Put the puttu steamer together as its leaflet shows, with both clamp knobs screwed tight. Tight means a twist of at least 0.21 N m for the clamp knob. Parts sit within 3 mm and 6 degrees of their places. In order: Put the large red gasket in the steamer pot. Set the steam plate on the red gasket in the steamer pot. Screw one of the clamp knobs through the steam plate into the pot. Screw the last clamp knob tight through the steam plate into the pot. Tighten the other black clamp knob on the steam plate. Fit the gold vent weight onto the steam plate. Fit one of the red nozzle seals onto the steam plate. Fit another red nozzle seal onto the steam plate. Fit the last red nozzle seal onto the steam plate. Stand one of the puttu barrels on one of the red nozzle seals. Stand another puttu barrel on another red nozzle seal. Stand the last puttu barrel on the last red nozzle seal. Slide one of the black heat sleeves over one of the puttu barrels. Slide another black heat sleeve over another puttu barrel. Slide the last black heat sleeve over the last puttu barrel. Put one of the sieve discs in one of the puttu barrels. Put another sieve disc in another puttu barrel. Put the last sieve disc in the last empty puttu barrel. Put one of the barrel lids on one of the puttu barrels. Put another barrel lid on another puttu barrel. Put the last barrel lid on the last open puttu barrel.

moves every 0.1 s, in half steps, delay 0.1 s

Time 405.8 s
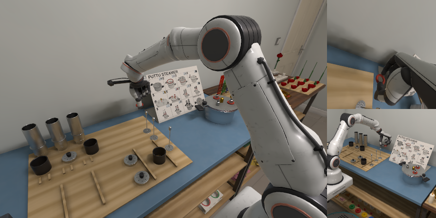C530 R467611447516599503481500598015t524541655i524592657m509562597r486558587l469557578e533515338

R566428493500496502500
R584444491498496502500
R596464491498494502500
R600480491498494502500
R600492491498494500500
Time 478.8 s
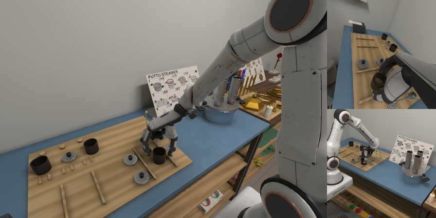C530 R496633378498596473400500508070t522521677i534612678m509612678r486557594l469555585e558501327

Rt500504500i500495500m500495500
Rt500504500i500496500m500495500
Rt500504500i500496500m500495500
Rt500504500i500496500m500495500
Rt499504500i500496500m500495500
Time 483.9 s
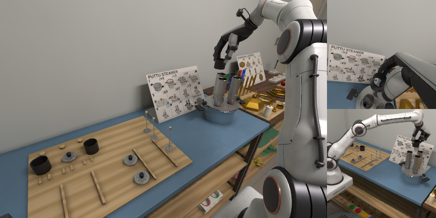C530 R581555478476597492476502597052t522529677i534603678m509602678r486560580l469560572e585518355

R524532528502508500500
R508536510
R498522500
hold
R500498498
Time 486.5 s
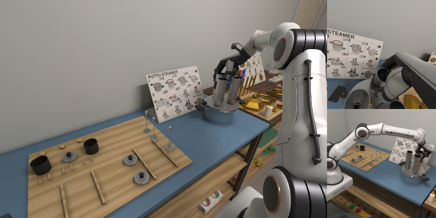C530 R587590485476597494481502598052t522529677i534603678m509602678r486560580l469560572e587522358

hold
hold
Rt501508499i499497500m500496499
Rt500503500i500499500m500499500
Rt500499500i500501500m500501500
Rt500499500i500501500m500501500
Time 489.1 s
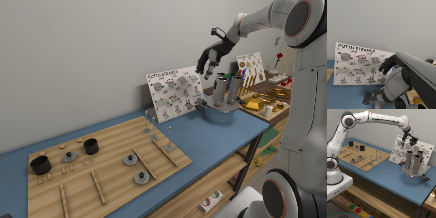C530 R553573467476597495483501598072t522520677i534613678m509613678r486558594l470556585e573504336

R411522447500502502500
R411522447
R411522447
R411522449498500500500
R411522449
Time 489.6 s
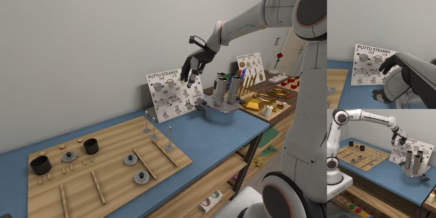C530 R528580452475597496484500599072t522520677i534613678m509613678r486558594l470556585e567499323

R413522449500502500500
R411522447
R409522447
R411522447500500502500
R413522449500502502500
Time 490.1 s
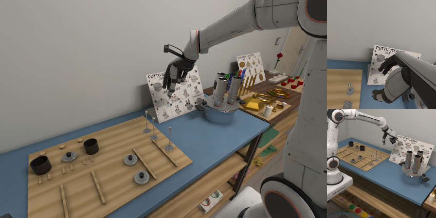C530 R503586439476597496485500599072t522520677i534613678m509613678r486558594l470556585e563497316

R411522449
R411522449
R411524447498500502500
R411522449498502502500
R413522449500502502500
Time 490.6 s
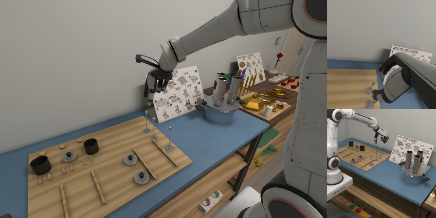C530 R478593425475597496487500599072t522520677i534613678m509613678r486558594l470556585e559497314

R411524449
R413524449
R413522449500502502500
R413522449
R411522449
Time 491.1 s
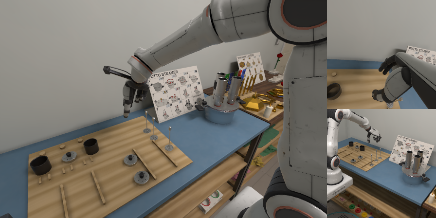C530 R454600411475597497489500599072t522520677i534613678m509613678r486558594l470556585e550499315

R411522449
R413524449498500502500
R415524449
R417526451500502502500
R421530455
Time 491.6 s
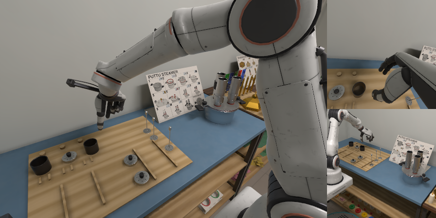C530 R429607397475597497489501599072t522520677i534613678m509613678r486558594l470556585e537504317

R434538461
R452542471
R474544482
R492540494
R502522498
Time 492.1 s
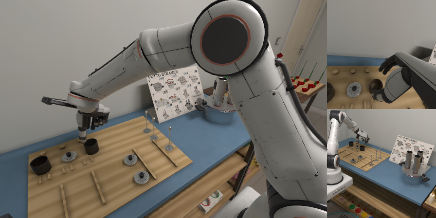C530 R415619389475597497490500600072t522520677i534613678m509613678r486558594l470556585e524511318

hold
R504496500
hold
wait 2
R504498500
R506498502
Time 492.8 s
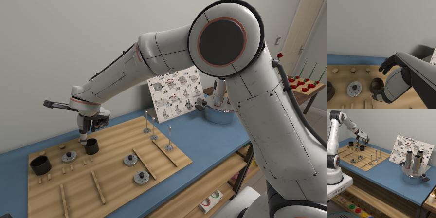C530 R415620389474597497490500599072t522520677i534613678m509613678r486558594l470556585e523511319

hold
hold
hold
R504518498
R506540498
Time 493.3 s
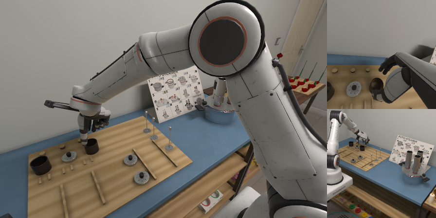C530 R415621390474597497490500599072t522520677i534613678m509613678r486558594l470556585e523511319

R504548498
R504540500
R504530498
R504522498
hold
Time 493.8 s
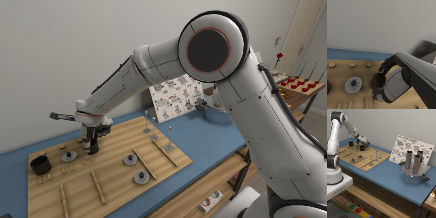C530 R416632389474597497490500599072t522520677i534613678m509613678r486558594l470556585e519514320

R502502500
R502498500
Rt500503500i500497500m500497500
Rt500505500i500495500m500494500
Ri500495500
Rt499505500i500495500m500494500
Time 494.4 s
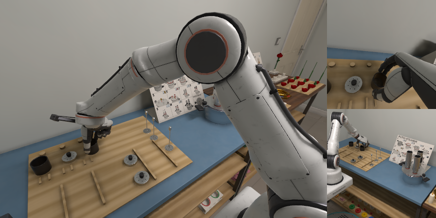C530 R416633389474597497490500599065t522523677i534610678m509609678r486558594l470556585e519515321

Rt499505500i500495500m500494500
Ri500495500m500494500
Rt500505499i500495500m500499499
Rt500500499i500495500m500500499
Rt500502499i500499500m500498499
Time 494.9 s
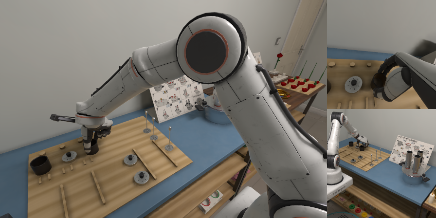C530 R416633389474597497490500599055t521528677i534603678m509604678r486558594l470556585e519515321

Rt501506499i499498499m500495499r500500499l500500499
Rt501512499i499497499m500494499r500500496l500500496
Rt501513498i499496499l501500496
R502494500r500500496l501501496
R502480500m500494499r500500496l501501496
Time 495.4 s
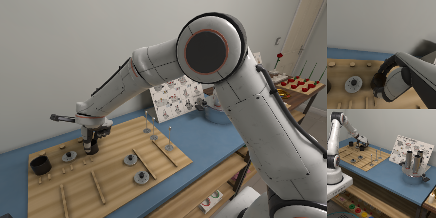C530 R416633389474597497490500599053t521529677i534603678m509603678r486557590l470556581e519515321

R502464500t500510498i500495499r500500496
R504452500r500501496l500501497
R504450500r500501496l500501497
R502468500
Rr499501496l500501497
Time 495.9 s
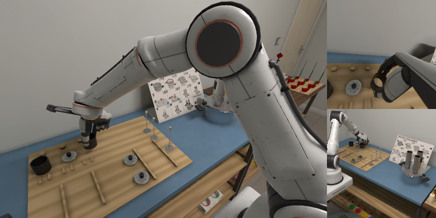C530 R416623389474596497490500599053t521528676i534603678m509603678r486558584l470558576e522512319

hold
hold
R518470506t501511499r500502498l500501498
R534446512
R556440521
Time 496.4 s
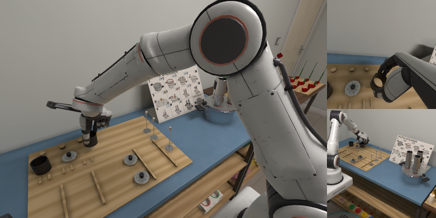C530 R418619390474597497490500599053t521528676i534603678m509602678r486560580l469559573e524511319

R574450531
R584456537
R592458537500500498500
R594462537
R592464539
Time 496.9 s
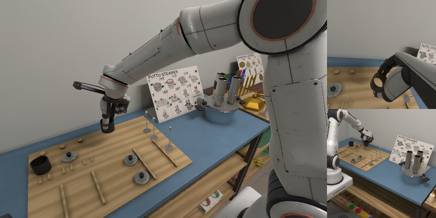C530 R439607399474597498490500599053t521528677i534603678m509602678r486560580l469560572e540502316

R592466539
R592464537
R594464539
R594464539
R592464537
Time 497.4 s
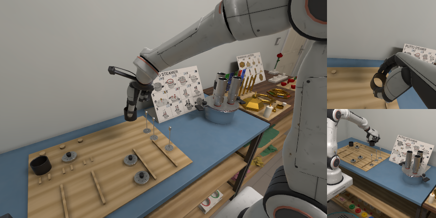C530 R464597410474597497490500599053t521528677i534603678m509602678r486560580l469560572e554497311

R592462537
R592464537
R592464539500500496500
R594464539
R594462539
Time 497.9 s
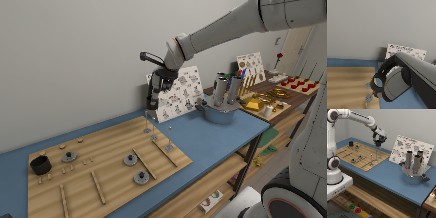C530 R489588421475597497490500599053t521528677i534603678m509602678r486560580l469560572e564495306

R592464537
R590464537
R592466537
R592466537t500511499m500493498r499501499
R594464537
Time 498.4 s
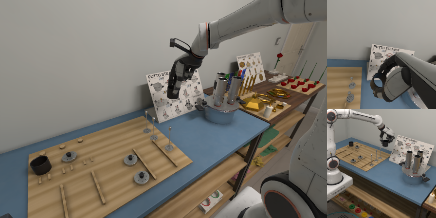C530 R514578431475597497490500599053t521528677i534603678m509602678r486560580l469560572e567495304

R592464537
R592464539
R590466537500502496500
R592464537
R592464537
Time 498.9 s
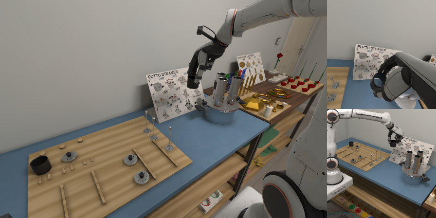C530 R539569442476597497490501600053t521528677i534602678m509602678r485561579l469560572e569495308

R592464537
R590466537
R590464539502500498500
R590466537
R592464537
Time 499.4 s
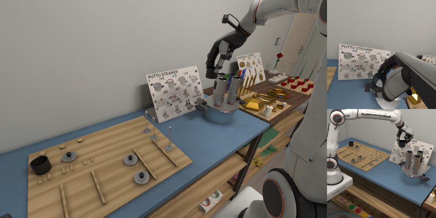C530 R565559453476597497490500599053t521528677i534602678m509602678r485561579l469560572e573497318

R592466537
R592470537
R592476537
R590486537
R588498535
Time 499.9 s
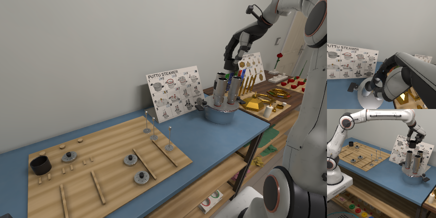C530 R590552464477597497490500599053t521528677i534602678m509602678r485561579l469560572e581503333

R570522527
R548542519
R522548510
R506542500
R498522496
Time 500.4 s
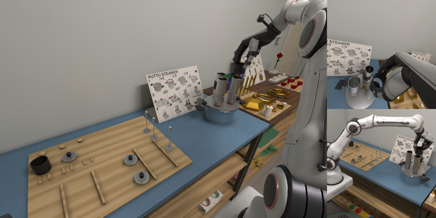C530 R605560470476597497490500599053t521528677i534602678m509602678r485561579l469560572e589511344

R498506496
hold
R498498498500500498500
hold
hold
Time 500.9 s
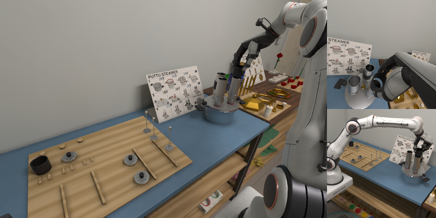C530 R605563470477597497490500600053t521528677i534602678m509602678r485561579l469560572e589510343

hold
hold
R498496496
R496496494
hold
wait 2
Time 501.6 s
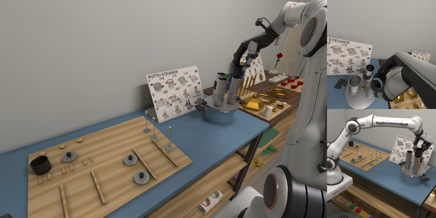C530 R604562469477597498490500600053t521528677i534602678m509602678r485561579l469560572e589510343

R500508496
R502516496
R502518496
R500518496
R498532496
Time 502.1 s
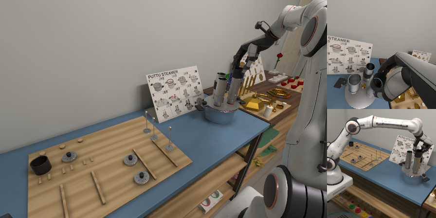C530 R605566469477597497490500600053t521528677i534602678m509602678r485561579l469560572e589510342

R498548498
R498564498
R498570498i499497500
R498564496
R498552496
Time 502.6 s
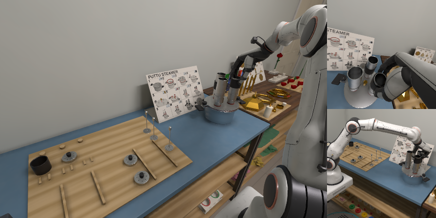C530 R604582469477597497490501599053t521528677i534603678m509602678r485561579l469560572e589510343

R498536498
R500524498
R498510498
hold
R498496496
